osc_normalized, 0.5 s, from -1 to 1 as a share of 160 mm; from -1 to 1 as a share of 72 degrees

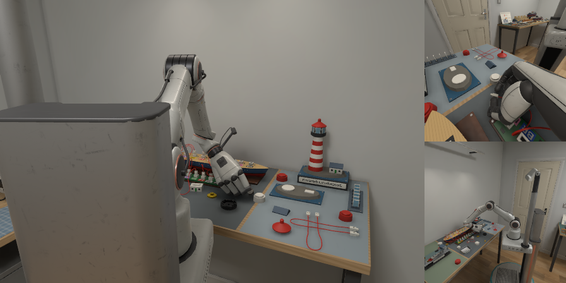R 581 -211 5, 12 -56 -82, -97 -23 1, 7, tips 24 47 155, 25 88 157, 9 61 105, -14 57 94, -31 55 85. Base. Camera -491 -192 534, 95 11 -29, 11 -99 -2

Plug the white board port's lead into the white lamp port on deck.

[-0.008, 0.007, -0.038, 0.000, 0.000, 0.000, 0.92, 0.000, 0.001, -0.007, 0.000, -0.003, 0.001, 0.001, 0.003, 0.001, 0.000, -0.006, -0.001, 0.004, 0.000, 0.000, 0.000, 0.000, 0.000]
